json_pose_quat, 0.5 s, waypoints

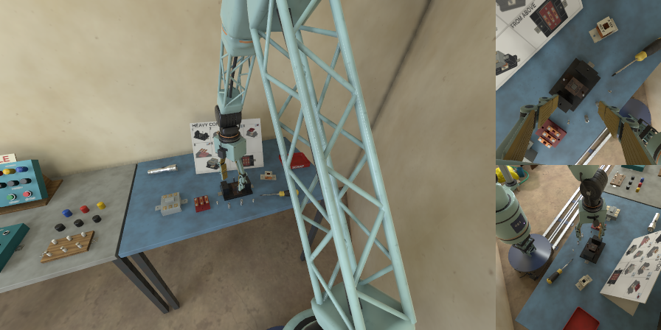R 711 23 110, -1 0 -100, -87 -49 1, 104. Base. Head -20 38. Camera 61 181 725, 74 -27 -61, -34 -94 0
{"arm": {"position": [0.711, 0.023, 0.110], "rotation": [0.002, 0.863, -0.504, -0.002], "gripper": 0.104}, "base": [0.000, 0.000, 0.000], "head": [-0.351, 0.662]}

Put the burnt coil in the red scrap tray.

{"arm": {"position": [0.743, 0.001, 0.089], "rotation": [-0.001, 0.713, -0.702, 0.000]}}
